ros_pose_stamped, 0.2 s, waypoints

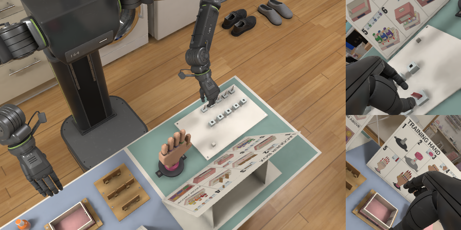R 480 -339 1045, 0 0 -100, 100 0 0, 81, tips 13 -10 103, 18 89 104, 3 90 105, -11 90 102, -24 88 86. L 479 281 857, 0 0 -100, -100 1 0, 8, tips 13 -24 104, 13 -53 105, 5 -37 63, -9 -34 55, -18 -33 50. Base. Camera 921 -295 1880, -39 36 -85, 62 78 4
right_pose: {position: {x: 0.4800, y: -0.3392, z: 1.0449}, orientation: {x: -0.707, y: -0.707, z: 0.001, w: 0.001}}
right_gripper: {position: 0.0806}
right_thumb: {thumb_x: 0.0126, thumb_y: -0.0104, thumb_z: 0.1033}
right_index: {index_x: 0.0178, index_y: 0.0890, index_z: 0.1043}
right_middle: {middle_x: 0.0033, middle_y: 0.0896, middle_z: 0.1053}
right_ring: {ring_x: -0.0105, ring_y: 0.0899, ring_z: 0.1022}
right_little: {little_x: -0.0237, little_y: 0.0878, little_z: 0.0858}
left_pose: {position: {x: 0.4787, y: 0.2809, z: 0.8570}, orientation: {x: -0.704, y: 0.710, z: -0.001, w: 0.001}}
left_gripper: {position: 0.0082}
left_thumb: {thumb_x: 0.0127, thumb_y: -0.0243, thumb_z: 0.1042}
left_index: {index_x: 0.0129, index_y: -0.0535, index_z: 0.1054}
left_middle: {middle_x: 0.0050, middle_y: -0.0367, middle_z: 0.0630}
left_ring: {ring_x: -0.0089, ring_y: -0.0338, ring_z: 0.0554}
left_little: {little_x: -0.0180, little_y: -0.0325, little_z: 0.0499}
base: {forward: 0.0000, left: 0.0000, turn_left: 0.000}

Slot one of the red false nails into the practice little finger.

right_pose: {position: {x: 0.4797, y: -0.3394, z: 1.0452}, orientation: {x: -0.707, y: -0.707, z: 0.001, w: 0.000}}
left_pose: {position: {x: 0.4787, y: 0.2809, z: 0.8410}, orientation: {x: -0.704, y: 0.710, z: -0.002, w: 0.002}}
left_gripper: {position: 0.0086}
left_thumb: {thumb_x: 0.0129, thumb_y: -0.0239, thumb_z: 0.1044}
left_index: {index_x: 0.0128, index_y: -0.0540, index_z: 0.1054}
left_middle: {middle_x: 0.0049, middle_y: -0.0367, middle_z: 0.0622}
left_ring: {ring_x: -0.0080, ring_y: -0.0339, ring_z: 0.0547}
left_little: {little_x: -0.0174, little_y: -0.0329, little_z: 0.0485}
base: {forward: -0.0002, left: 0.0002, turn_left: -0.001}
